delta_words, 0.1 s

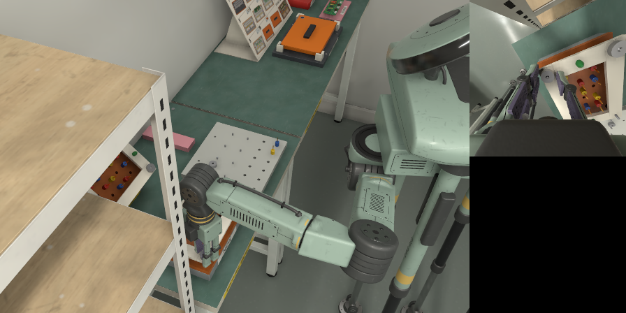R -78 1016 692, 0 100 0, -68 0 73, 32. Base. Camera 1094, 0 71 71, 100 0 0

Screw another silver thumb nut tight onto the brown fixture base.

R up 1 ccw 29
